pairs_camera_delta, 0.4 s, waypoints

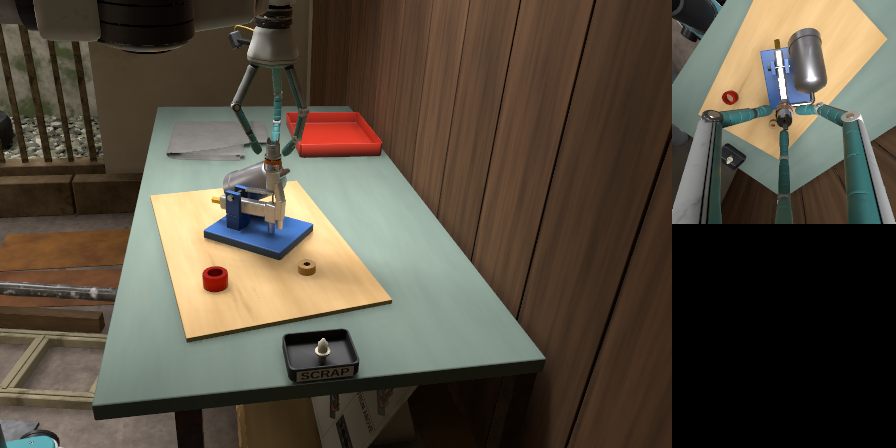R -111 -137 1019, -6 89 46, 89 -17 43, 41, tips 0 -27 199, 23 13 199, -23 14 199. Camera 562, 5 -89 -46

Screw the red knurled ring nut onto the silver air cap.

position x=-1 y=-24 z=-26 grip=+14 thumb thumb_x=+0 thumb_y=-6 thumb_z=+0 index index_x=+6 index_y=+3 index_z=+0 middle middle_x=-6 middle_y=+3 middle_z=+0
